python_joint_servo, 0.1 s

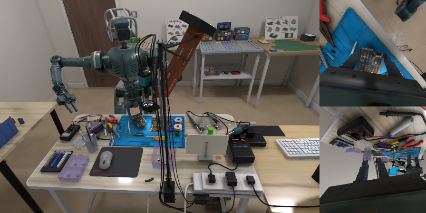R joints 51 98 -69 121 131 -22 -73, 435 -324 126, 63 57 -53, -76 58 -29, 26. L joints 88 28 -98 111 78 -84 112, 405 73 39, 10 4 -99, -45 89 -1, 71. Torso joints 268. Base. Camera 1446 264 771, -84 -2 -54, 2 100 -6
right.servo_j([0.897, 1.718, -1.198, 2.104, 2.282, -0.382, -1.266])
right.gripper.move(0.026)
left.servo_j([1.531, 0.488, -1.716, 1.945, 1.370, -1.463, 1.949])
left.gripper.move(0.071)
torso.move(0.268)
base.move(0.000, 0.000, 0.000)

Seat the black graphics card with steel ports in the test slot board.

left.servo_j([1.516, 0.476, -1.674, 1.968, 1.335, -1.399, 1.962])
left.gripper.move(0.061)
